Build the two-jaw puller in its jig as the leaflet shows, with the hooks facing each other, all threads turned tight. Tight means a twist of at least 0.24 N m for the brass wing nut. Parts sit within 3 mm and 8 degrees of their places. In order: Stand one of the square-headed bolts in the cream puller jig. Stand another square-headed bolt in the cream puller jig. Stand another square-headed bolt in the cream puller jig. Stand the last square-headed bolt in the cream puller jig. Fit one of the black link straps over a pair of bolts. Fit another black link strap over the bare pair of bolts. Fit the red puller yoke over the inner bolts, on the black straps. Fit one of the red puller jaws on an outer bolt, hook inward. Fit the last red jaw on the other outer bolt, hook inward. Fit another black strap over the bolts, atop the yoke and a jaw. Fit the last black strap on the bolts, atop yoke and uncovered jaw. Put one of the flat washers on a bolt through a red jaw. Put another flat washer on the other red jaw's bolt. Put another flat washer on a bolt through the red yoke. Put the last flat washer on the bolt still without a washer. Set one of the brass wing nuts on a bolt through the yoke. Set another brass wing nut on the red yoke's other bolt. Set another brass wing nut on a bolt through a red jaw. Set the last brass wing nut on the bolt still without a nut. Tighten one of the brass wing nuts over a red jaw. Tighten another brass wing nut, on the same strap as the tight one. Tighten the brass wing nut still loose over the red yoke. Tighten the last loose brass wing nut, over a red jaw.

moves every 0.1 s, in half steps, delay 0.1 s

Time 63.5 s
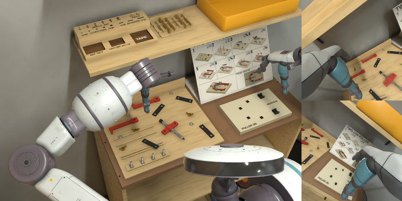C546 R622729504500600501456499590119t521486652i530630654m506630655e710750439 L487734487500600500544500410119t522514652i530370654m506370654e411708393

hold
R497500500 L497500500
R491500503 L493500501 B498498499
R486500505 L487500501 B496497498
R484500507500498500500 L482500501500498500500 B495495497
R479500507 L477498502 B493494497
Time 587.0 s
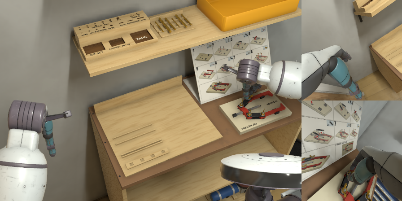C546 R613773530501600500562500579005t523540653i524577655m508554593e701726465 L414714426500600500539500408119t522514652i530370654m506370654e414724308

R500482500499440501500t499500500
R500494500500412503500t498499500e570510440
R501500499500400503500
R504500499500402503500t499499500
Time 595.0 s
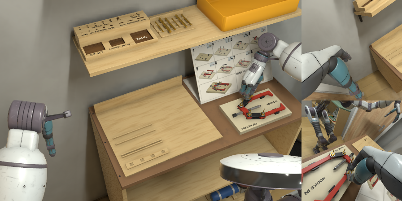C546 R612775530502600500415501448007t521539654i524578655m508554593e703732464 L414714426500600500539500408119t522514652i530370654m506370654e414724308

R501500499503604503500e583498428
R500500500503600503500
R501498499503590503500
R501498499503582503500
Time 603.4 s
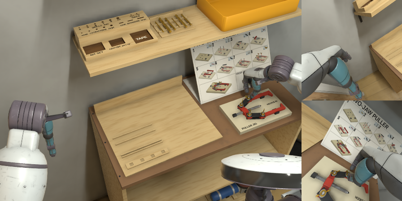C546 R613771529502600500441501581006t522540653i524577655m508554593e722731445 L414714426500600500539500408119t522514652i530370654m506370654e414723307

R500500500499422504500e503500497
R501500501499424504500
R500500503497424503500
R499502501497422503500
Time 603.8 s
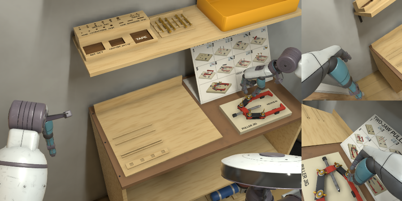C546 R613771530501600501407500536006t522540653i524577655m508554593e721732447 L414714426500600500539500408119t522514652i530370654m506370654e414723307

R497500500497418503500e464500540
R500500500497410500500
R500500500497402500500
R497502500496396499500e420498572
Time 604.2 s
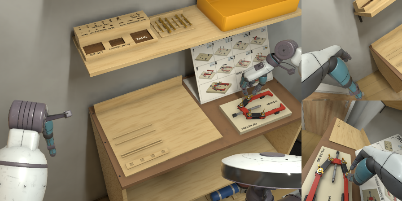C546 R613771529500600502403500478006t522540653i524577655m508554593e711733457 L414714426500600500539500408119t522514652i530370654m506370654e414722307

R497502500496392499500 Le499506504
R497500500496390499500
R497504500497398497500e407496565
R496512499499436496500
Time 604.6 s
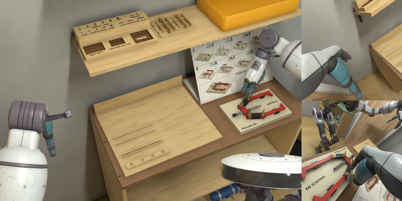C546 R613772530498600501447500415006t522540653i524577655m508554593e693732471 L414714426500600500539500408119t522514652i530370654m506370654e414724308

R499522499499476496500
R501520499
R501512499497506497500
R500504500499544499500
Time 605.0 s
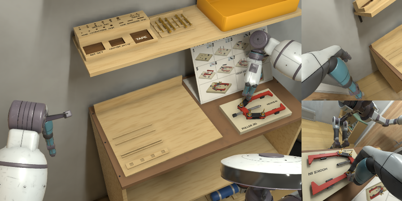C546 R612776529500600500451500413006t522540653i524577655m508554593e690733472 L414714426500600500539500408119t522514652i530370654m506370654e414724308

R500502500501584499500e567500457
R504500499501602499500
R504498499501606501500e589498431
R503498500501606504500
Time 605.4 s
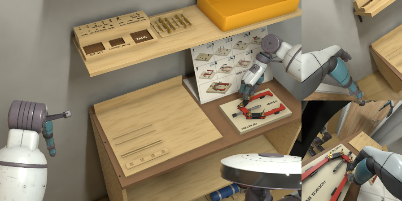C546 R613776530502600500408502460006t521539653i524578655m508554593e706733462 L414714426500600500539500408119t522514652i530370654m506370654e414724308

R501498499503602503500t501499501i500499500
R500498497503594503500e566496433
R499498499503584503500
R501498499503580503500t501501500
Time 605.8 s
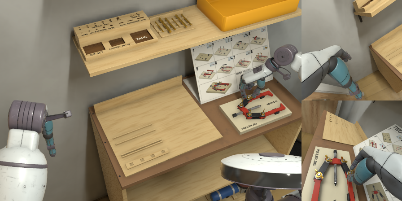C546 R612776530501600499406502535008t521538654i524577655m508554593e719732449 L414714426500600500539500408119t522514652i530370654m506370654e414723307

R501500499503578503500
R500500500503576503500
R499500499503576500500
R499500499503578500500t502502500i500499500e499492501
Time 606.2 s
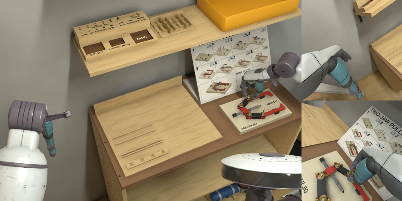C546 R613776530500600499434501576008t521538654i524578655m508554593e723733445 L414714426500600500539500408119t522514652i530370654m506370654e414723307

R499500499503578500500
R499498499501584499500
R497500500500592497500
R497500500501598496500i499498500
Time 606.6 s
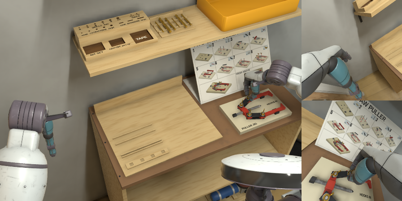C546 R613776529499600499491501600007t521539654i524577655m508554593e718731450 L414714426500600500539500408119t522514652i530370654m506370654e414723308

R497500500501604496500e430488571
R497498500501606496500t502502499i500499500
R496498501500606494500e405480578
R497500500500584494500i500500499
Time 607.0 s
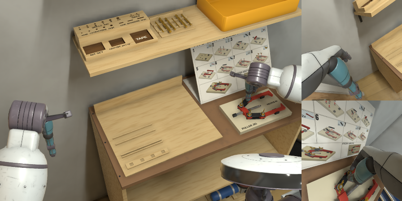C546 R613776529498600500563502577006t521539653i524576655m508554593e703729464 L414714426500600500539500408119t522514652i530370654m506370654e414724308

R499498501500542494500e457484530
Ri500501500
hold
hold
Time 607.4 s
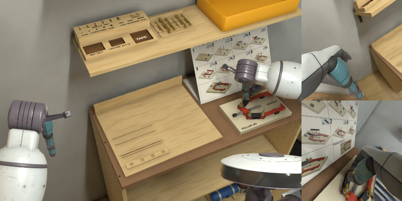C546 R613776529500600500576500565006t522539653i524577655m508554593e697727468 L414714426500600500539500408119t522514652i530370654m506370654e414723308

R499494501500484500500
R499488501500468500500
R503480500500462500500
R501478499500456500500
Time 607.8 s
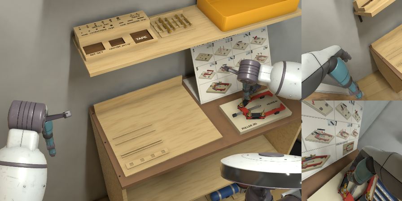C546 R612773530500600500563500578005t523540653i524577655m508554593e701727465 L414714426500600500539500408119t522514652i530370654m506370654e414723308

R500486500499432501500t499500500e560502453
R500496500500406503500t499499500e573508435
R504500499500400503500
R504498499501402504500
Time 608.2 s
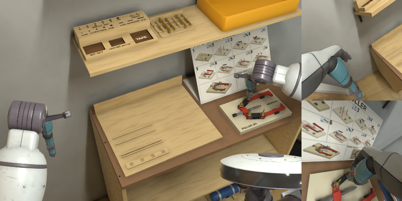C546 R612771529502600499498501600006t522539653i524577655m508554593e714728454 L414714426500600500539500408119t522514652i530370654m506370654e414723308

R503502500500408506500
R501500501500414506500
R500502500499418504500e526504472
R501500501499422504500
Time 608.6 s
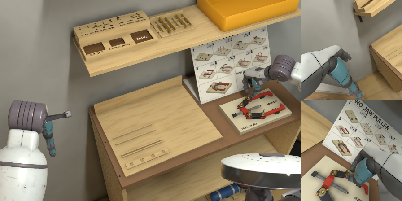C546 R612772529502600500438501579006t522539653i524577655m508554593e722731445 L414714426500600500539500408119t522514652i530370654m506370654e414723308

R501500501499424504500
R501502501499424504500
R499500501497424503500
R499502501499424501500e473498532
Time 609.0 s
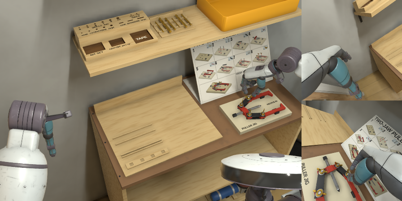C546 R613771529501600501408500540006t522539653i524577655m508554593e720732447 L414714426500600500539500408119t522514652i530370654m506370654e414723308

R497502500499418501500
R499500499497410500500
R499502499494402500500e434500564
R499502501496396499500
